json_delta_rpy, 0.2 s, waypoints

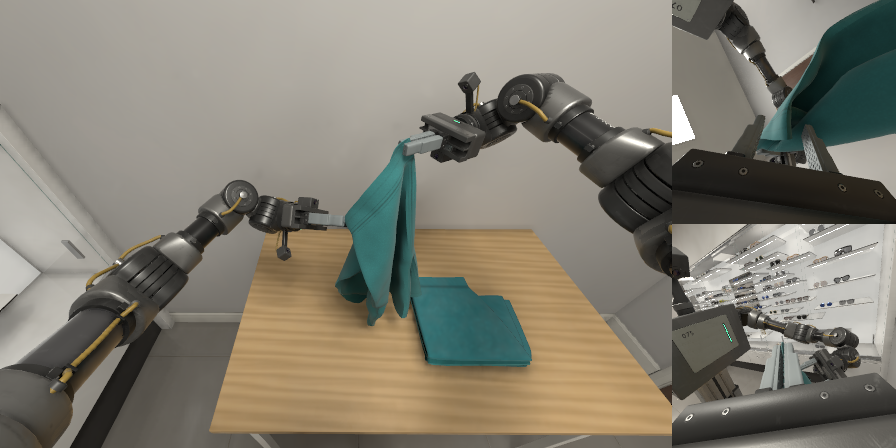R 562 -123 571, -47 89 0, 89 47 0, 4. L 534 -19 423, -41 -88 26, 61 -47 -63, 52. Base. Head 0 42. Camera 134 0 777, 74 0 -67, 0 -100 0

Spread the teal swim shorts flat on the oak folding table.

{"right": {"position": {"x": -0.1, "y": 1.2, "z": 0.7}, "rotation": {"roll": 0.2, "pitch": -0.4, "yaw": -0.2}, "grip": 0.00}, "left": {"position": {"x": -9.6, "y": -20.9, "z": 5.5}, "rotation": {"roll": 0.1, "pitch": -0.5, "yaw": 0.2}, "grip": 0.45}, "base": {"forward": 0.0, "left": 0.0, "turn_left": -0.1}, "head": {"pan": -0.1, "tilt": 0.2}}
